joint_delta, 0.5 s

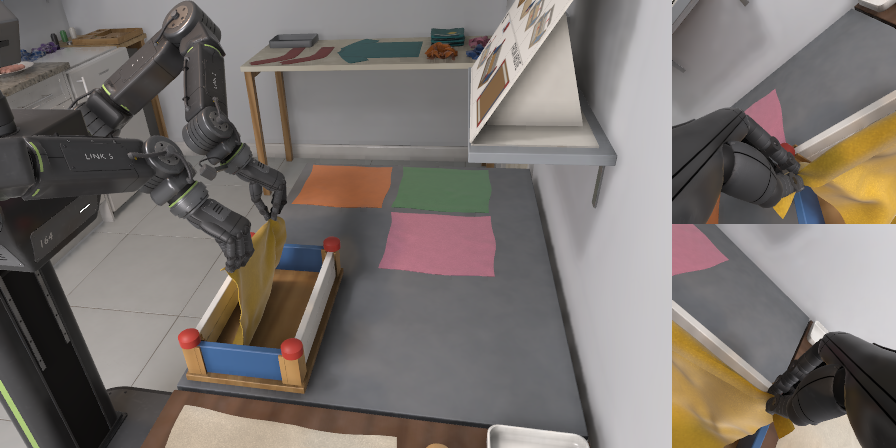R joints 131 30 -124 116 78 -60 87, 510 -82 216, -1 0 -100, 100 2 -1, 0, tips 13 33 105, 18 44 106, 4 42 104, -11 38 102, -23 40 92. L joints 132 27 -129 117 77 -63 102, 509 99 195, 0 0 -100, -98 -22 0, 0, tips 14 -31 104, 19 -42 106, 2 -37 105, -11 -38 103, -24 -40 92. Torso joints 644. Base. Camera 859 -742 713, -22 83 -52, 97 21 -7

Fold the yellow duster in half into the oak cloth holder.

R480492493478486512497500t504531483i499481491m500494497l501500500 L465511516479474496472500t503471486i496519491m502507496r500499500l500500500 B500500500
